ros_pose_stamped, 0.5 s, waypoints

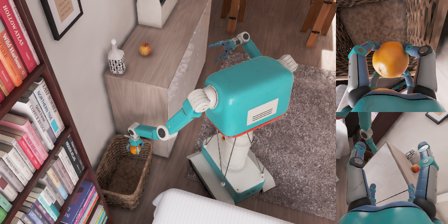R 433 -76 848, -15 99 -7, 99 15 1, 126, tips 0 -73 123, 72 0 123, 0 72 123, -72 0 123. L 362 571 302, 2 8 -100, 100 -6 2, 68, tips 0 39 123, 41 0 123, 0 -43 123, -40 0 123. Camera -793 877 2072, 58 -28 -76, -45 -89 -1
right_pose: {position: {x: 0.4332, y: -0.0765, z: 0.8478}, orientation: {x: -0.475, y: -0.555, z: -0.448, w: 0.514}}
right_gripper: {position: 0.1261}
right_thumb: {thumb_x: 0.0000, thumb_y: -0.0725, thumb_z: 0.1232}
right_index: {index_x: 0.0724, index_y: 0.0000, index_z: 0.1233}
right_middle: {middle_x: 0.0000, middle_y: 0.0724, middle_z: 0.1233}
right_ring: {ring_x: -0.0724, ring_y: 0.0000, ring_z: 0.1233}
left_pose: {position: {x: 0.3617, y: 0.5707, z: 0.3022}, orientation: {x: -0.728, y: -0.685, z: -0.035, w: 0.020}}
left_gripper: {position: 0.0682}
left_thumb: {thumb_x: 0.0000, thumb_y: 0.0388, thumb_z: 0.1227}
left_index: {index_x: 0.0413, index_y: 0.0000, index_z: 0.1228}
left_middle: {middle_x: 0.0000, middle_y: -0.0428, middle_z: 0.1228}
left_ring: {ring_x: -0.0397, ring_y: 0.0000, ring_z: 0.1229}

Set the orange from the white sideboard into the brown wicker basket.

right_pose: {position: {x: 0.4331, y: -0.0771, z: 0.8023}, orientation: {x: -0.476, y: -0.553, z: -0.448, w: 0.517}}
left_pose: {position: {x: 0.3616, y: 0.5712, z: 0.2574}, orientation: {x: -0.728, y: -0.685, z: -0.036, w: 0.020}}
left_gripper: {position: 0.0534}
left_thumb: {thumb_x: 0.0000, thumb_y: 0.0237, thumb_z: 0.1189}
left_index: {index_x: 0.0204, index_y: 0.0000, index_z: 0.1181}
left_middle: {middle_x: 0.0000, middle_y: -0.0221, middle_z: 0.1188}
left_ring: {ring_x: -0.0185, ring_y: 0.0000, ring_z: 0.1170}
